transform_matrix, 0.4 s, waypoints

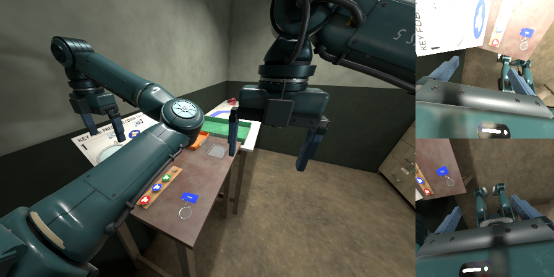R 352 12 338, 0 0 -100, 0 -100 0, 110. L 353 456 301, 0 0 -100, 0 -100 0, 110. Base. Head 21 29. Camera 114 33 491, 82 32 -48, 36 -93 0
right matrix: 1.000 -0.001 0.000 0.352 -0.001 -1.000 0.000 0.012 0.000 0.000 -1.000 0.338; gripper: 0.110
left matrix: 1.000 -0.001 0.001 0.353 -0.001 -1.000 -0.001 0.456 0.001 0.001 -1.000 0.301; gripper: 0.110
base: 0.000 0.000 0.000
head: 0.371 0.498

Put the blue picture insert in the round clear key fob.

right matrix: 1.000 -0.001 0.000 0.352 -0.001 -1.000 0.001 0.011 0.000 -0.001 -1.000 0.338
left matrix: 1.000 -0.001 0.000 0.353 -0.001 -1.000 0.000 0.456 0.000 0.000 -1.000 0.301
base: 0.034 -0.055 0.218
